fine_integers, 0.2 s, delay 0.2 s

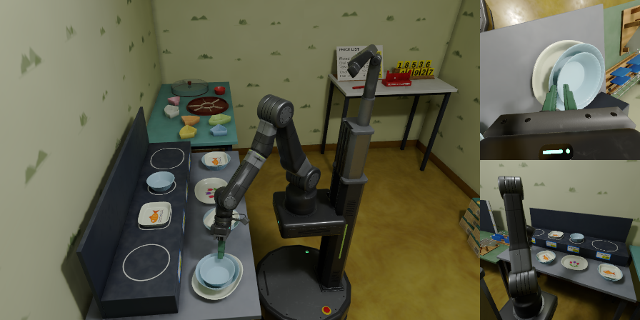R 448 315 63, 12 46 -88, 21 85 48, 13. Base. Camera 439 1198 1055, -7 -84 -54, -100 8 -1
44841,31502,6336,3646,29638,7499,1266,0,0,0

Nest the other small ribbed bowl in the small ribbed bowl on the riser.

45006,31856,5638,3634,29627,7505,1266,-2,-20,0
